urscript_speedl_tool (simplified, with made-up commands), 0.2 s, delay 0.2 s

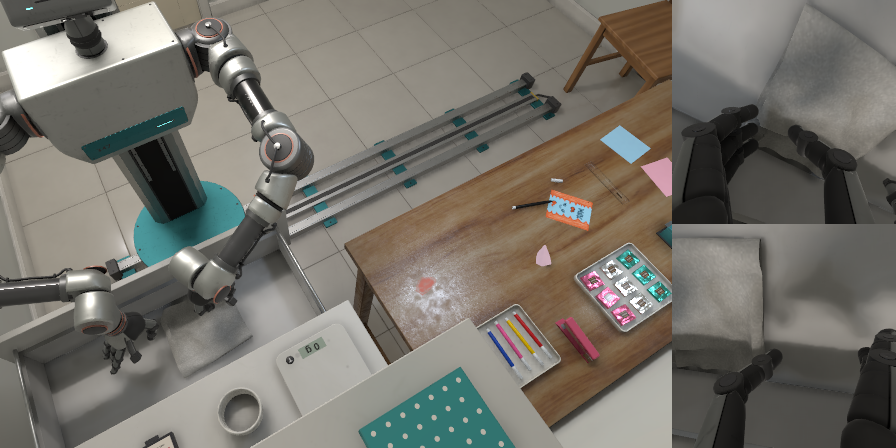R -480 1197 331, 11 99 4, -78 11 -61, 83, tips 0 -11 145, 23 100 132, 0 89 139, -23 99 132. L -319 1201 433, 0 100 1, -54 1 -84, 34, tips 0 14 146, 23 -37 146, 0 -38 147, -23 -38 147. Base. Camera 1857, 1 87 49, 100 -1 0

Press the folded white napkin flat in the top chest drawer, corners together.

right: speedl(in_tool([0.000, 0.000, 0.000, 0.00, 0.00, 0.00]), a=5)
right: rq_move(87)
right: set_thumb([0.000, 0.000, 0.000])
right: set_index([0.000, 0.000, 0.000])
right: set_middle([0.000, 0.000, 0.000])
right: set_ring([0.000, 0.000, 0.000])
left: speedl(in_tool([-0.050, 0.032, 0.009, 0.13, 0.03, 0.38]), a=5)
left: rq_move(187)
left: set_thumb([0.000, 0.000, 0.000])
left: set_index([0.000, 0.000, 0.000])
left: set_middle([0.000, 0.000, 0.000])
left: set_ring([0.000, 0.000, 0.000])
set_base([0.000, 0.000, 0.00])
